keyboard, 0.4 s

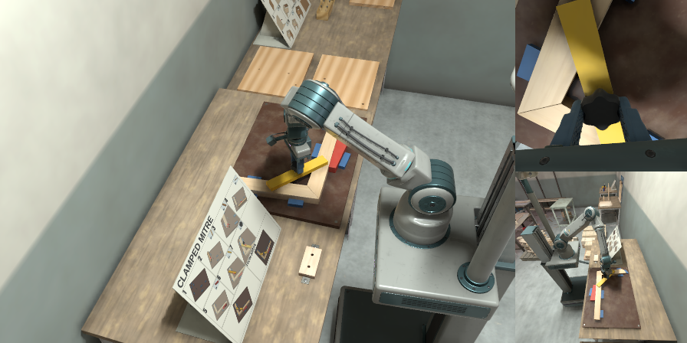R 67 1252 1171, 1 100 0, -35 0 94, 39. Base. Camera 1346, -4 74 68, 100 5 0

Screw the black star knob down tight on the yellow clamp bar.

> w1 e49 x10
